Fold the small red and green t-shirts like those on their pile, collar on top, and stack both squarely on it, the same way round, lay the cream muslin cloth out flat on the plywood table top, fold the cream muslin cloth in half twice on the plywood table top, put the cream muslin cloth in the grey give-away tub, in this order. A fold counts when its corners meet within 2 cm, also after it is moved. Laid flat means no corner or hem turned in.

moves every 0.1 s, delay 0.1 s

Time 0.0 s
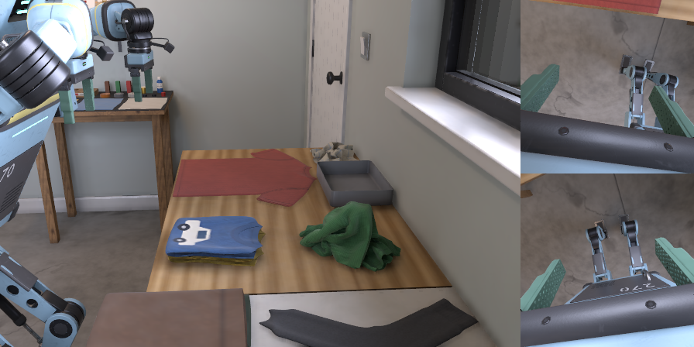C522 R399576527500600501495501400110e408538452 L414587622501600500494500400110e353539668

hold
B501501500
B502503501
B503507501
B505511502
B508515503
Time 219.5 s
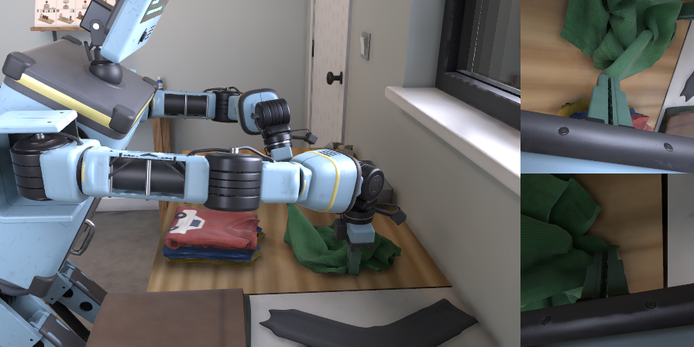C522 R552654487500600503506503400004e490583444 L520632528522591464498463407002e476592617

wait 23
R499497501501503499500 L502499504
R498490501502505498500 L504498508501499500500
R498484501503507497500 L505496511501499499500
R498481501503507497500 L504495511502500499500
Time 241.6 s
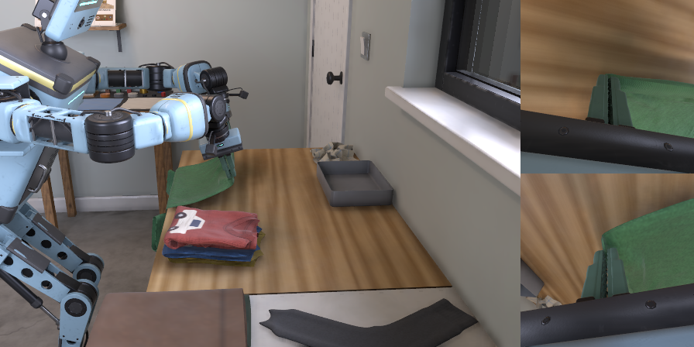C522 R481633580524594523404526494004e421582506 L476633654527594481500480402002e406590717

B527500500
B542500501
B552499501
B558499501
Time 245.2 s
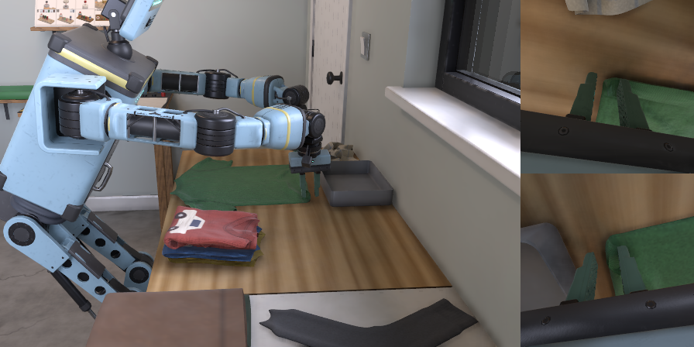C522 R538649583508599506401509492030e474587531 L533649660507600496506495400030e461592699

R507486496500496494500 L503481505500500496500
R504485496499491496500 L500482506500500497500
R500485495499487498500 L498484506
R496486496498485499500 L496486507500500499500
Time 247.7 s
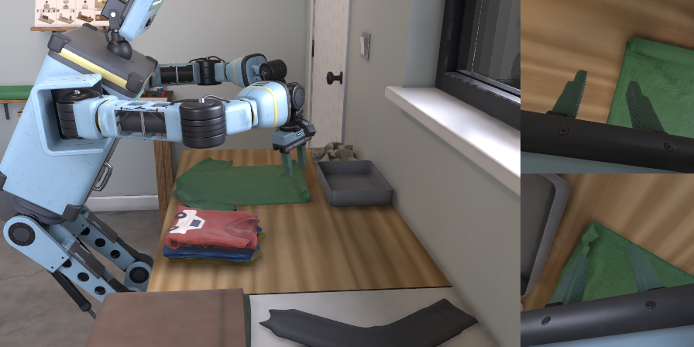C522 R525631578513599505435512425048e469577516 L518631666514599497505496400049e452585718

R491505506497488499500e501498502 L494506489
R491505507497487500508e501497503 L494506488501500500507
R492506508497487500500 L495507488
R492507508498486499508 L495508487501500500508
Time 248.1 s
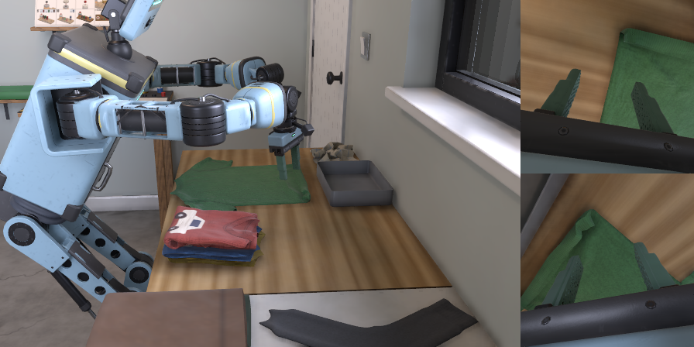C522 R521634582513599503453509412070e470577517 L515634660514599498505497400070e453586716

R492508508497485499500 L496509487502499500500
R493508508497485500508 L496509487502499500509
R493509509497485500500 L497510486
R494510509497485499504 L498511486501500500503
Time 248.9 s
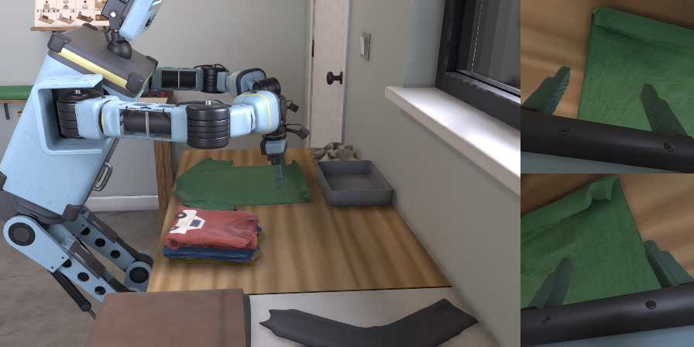C522 R516643590516599501491502400086e472581522 L513644647515599501506500400086e457591707

R496518512498490499500 L502518483
R498517510498490499500 L503516487500500499500
R503514507499492499500 L505513493500500499500
R508510504500496499500 L508511498
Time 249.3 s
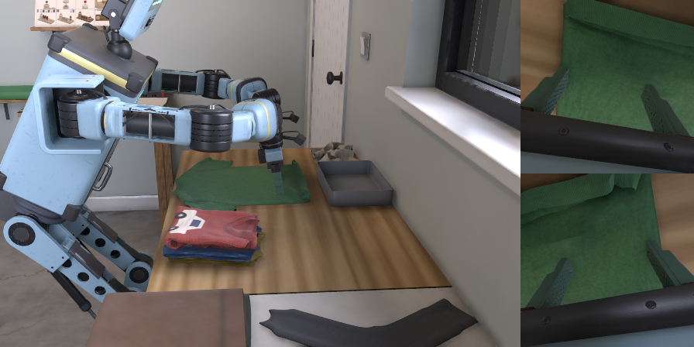C522 R516650594517599501505500400089e473584525 L515651642517599501506500400089e459594703

R514507502 L513508499
R518505502 L517505499
R521503502500500499500 L519502499500500499500
R523501502 L521500499
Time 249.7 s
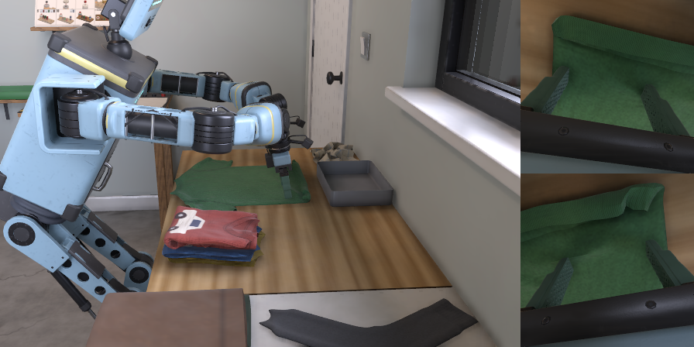C522 R523652595518598501506500400089e474586530 L521653641517598501506500400089e460595698

R524500502 L523499500
R525500502500500499500 L524499500500500499500
R525500502 L523500501500500498500
R523499502500500498500 L521500501
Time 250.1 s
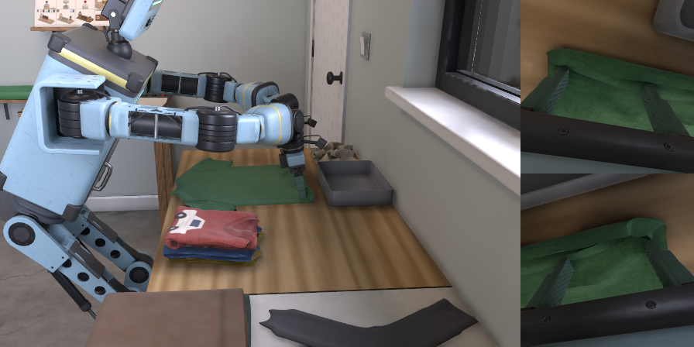C522 R534652595519598501506500400089e475587537 L531653642519598501506500400089e463594691

R520500502 L518500501
R516500501 L515500501500500499500
R511500500501500499500 L511500502
R507499500501500499490 L507499502500500499490
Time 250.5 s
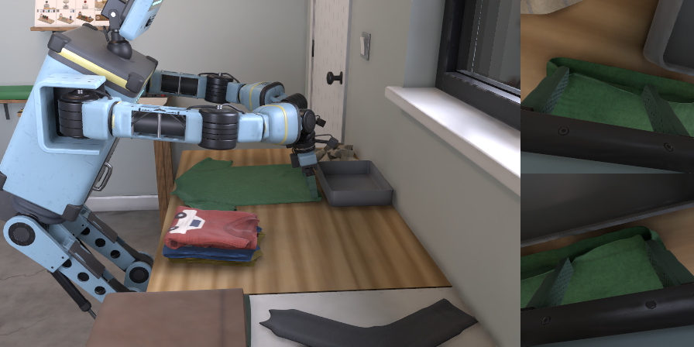C522 R541652596520598501506500400089e475588542 L538653642520598502506500400089e464593685

R503497499500500500490 L503497503500500499490
R500493498499500501490 L500493503500500500490
R498488496 L498488504500500501493
R497484495500500501491 L496484504499500501490
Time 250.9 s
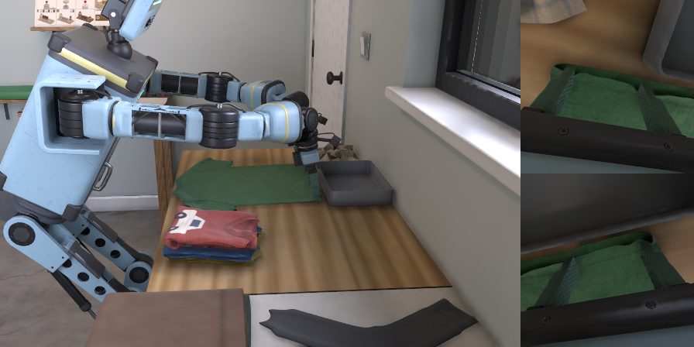C522 R541649595519598501506500400074e475586542 L538650644520598501506500400072e464592686

R497481494 L495482505500500502500
R496480493500500501494 L494481505500500502493
R494481493 L494480504
R494483494500500501500 L494483504
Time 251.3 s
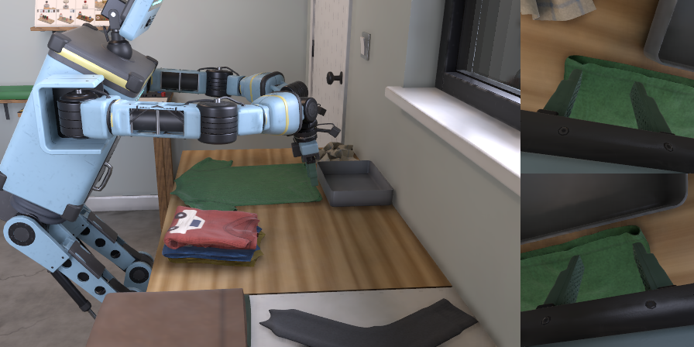C522 R539641592518598501506500400060e475582537 L536642646518598501506500400060e464588690

R496490496 L495490502500500501500
hold
hold
hold
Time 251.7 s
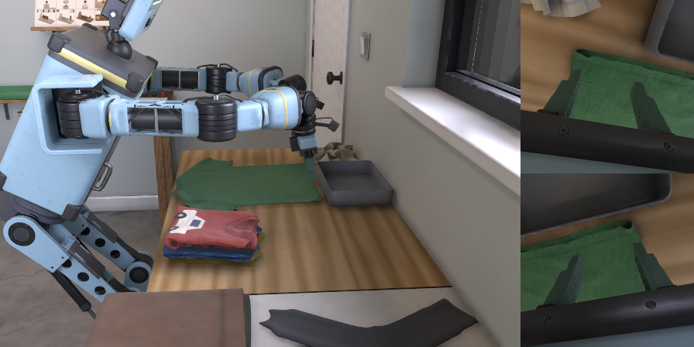C522 R538638591518598501506500400060e475580536 L535639646517598501506500400060e463587691

R492499498500500501496 L492499501500500501497
R484497495500500502493 L483497501500500502493
R479496493500500503500 L478496501500500503500
R477497493500500503495 L476497501500500503496
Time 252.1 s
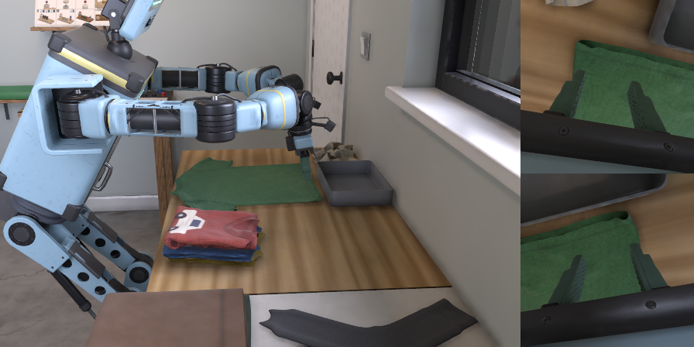C522 R533637590515599501506500400053e474580531 L529638646515599501506500400053e462587696

R475497493499500503500 L474497501500500503500
R474497493499500504495e496493484 L472497501500500503495
R473498493500500504500 L471498502500500504500
R471498492500500504495 L470499502500500505494
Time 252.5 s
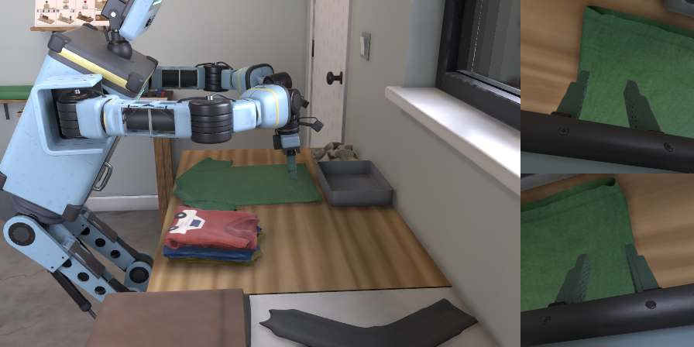C522 R521636587511599501506500400043e472578523 L517637647511599501506500400044e460587703

R469499493500500504500 L468499501500500505500
R468499493499500505494 L467499501500500504495
R467500493499500505500 L466500501500500504500
R466500494500500505496 L466500501500501505496
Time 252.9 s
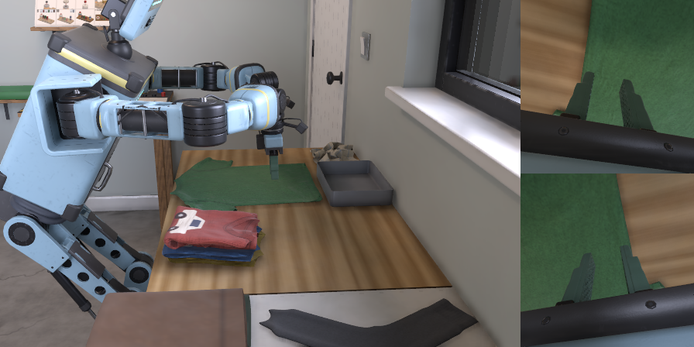C522 R508636584504600500506500400032e469577516 L503637647505600500506500400033e456588710

R465500495500500505500 L465501501500501505500
R465501496500500505500 L464501500500500505500
R465502496499500505500 L464502499499500505500
R464503497499500505496e496498492 L464504498499500505496
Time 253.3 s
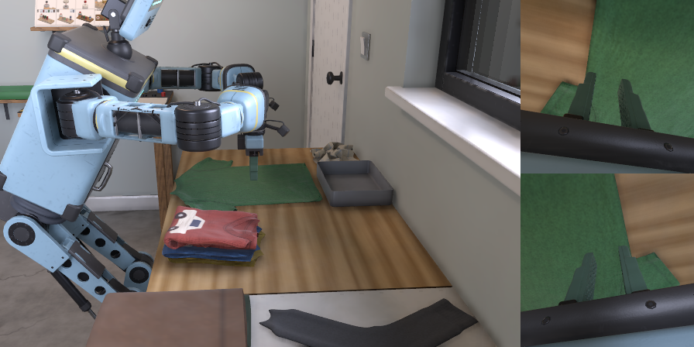C522 R492636582497600500506500400028e467578510 L487637647498600500506500400029e453590715

R465505497500500505500 L464506496500500506500
R465506497500500505500 L465507495500500505500
R466508497499500505500 L466508494500500505500
R467508498499500505497 L467508495500500505496
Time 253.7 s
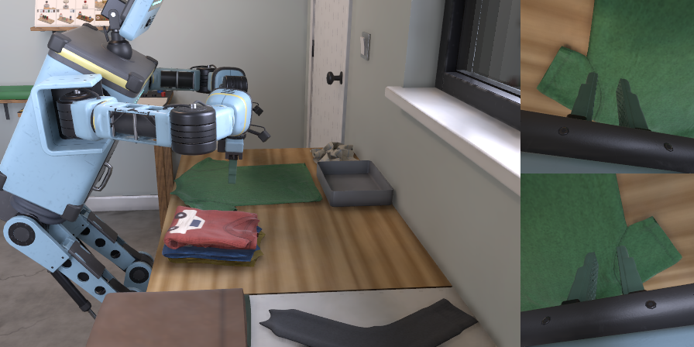C522 R477639581491600499506500400024e465579507 L472640645490600499506500400025e451593718

R469509499500500505500 L470509495500500505500
R471509499500500505500 L471509495500500504500e498505502
R474510498500500504500 L473510496500500503500e498504502
R476510498500500503500 L476510497500500503500
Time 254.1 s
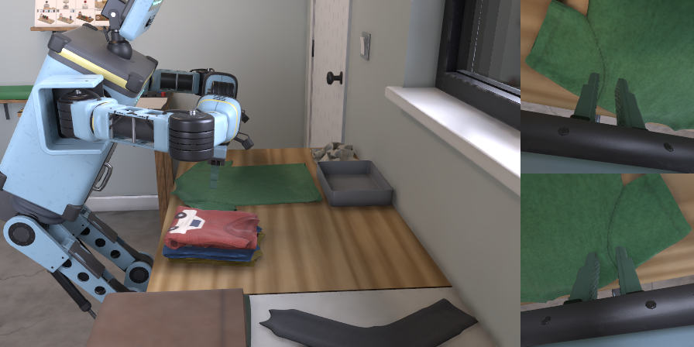C522 R464643580484599499506500400021e464582505 L459644643485599499506500400021e450595719

R479511499 L479511497
R481513499 L481513497
R484514499e499506498 L483514497
R486513499e499505499 L486512498
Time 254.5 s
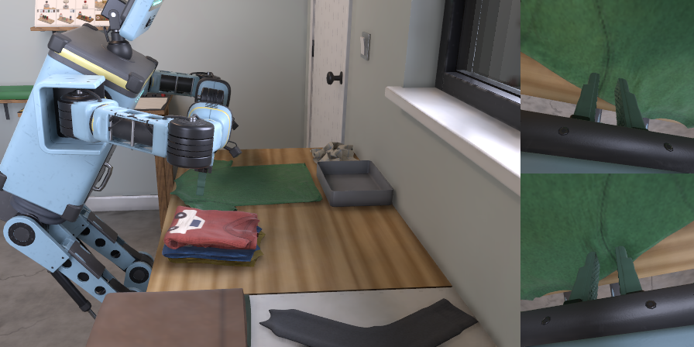C522 R456648580483598499506500400021e464586504 L450649642483598499506500400021e449599719

R492508499e500501501 L491507499
Re500501500
hold
L501500500
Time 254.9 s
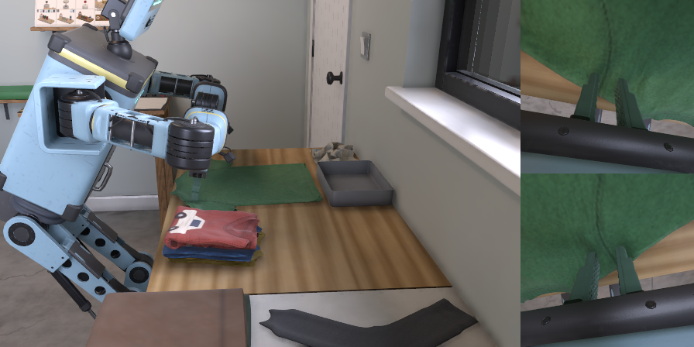C522 R454650580483598499506500400021e464586504 L448651642483598499506500400021e449600719

hold
R500504500 L500504500
R500507500 L500507500
R500506500 L500506500
R500504500 L500503500
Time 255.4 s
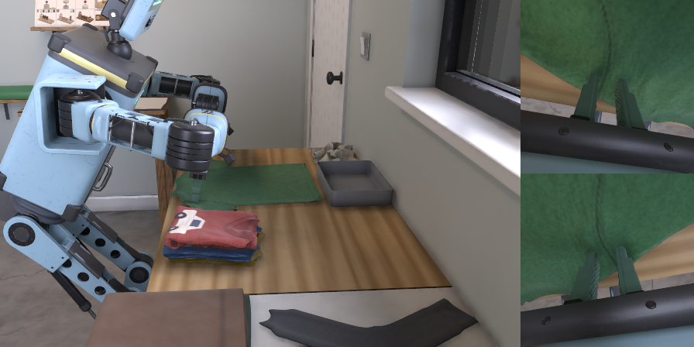C522 R454652580483598499506500400021e463588504 L448653642483598499506500400021e449602719

L499502500
R499502500500500500497 L499502500
R499502500500500500496
R500502500500500500509 L500501500500500500497
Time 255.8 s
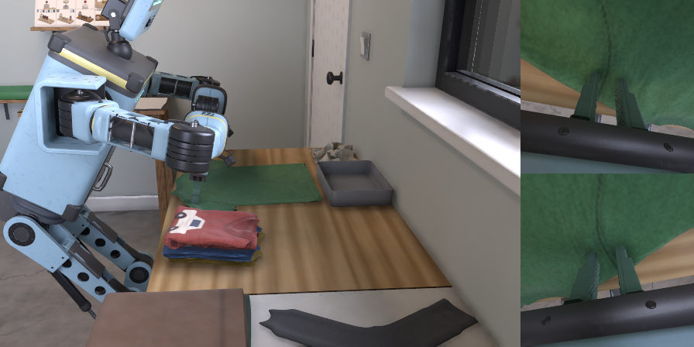C522 R454653580483598499506500400017e463588504 L448654642483598499506500400021e448602719

R500501500 L500502500
R499501500
R498502500 L498501500
R497502500 L497501500
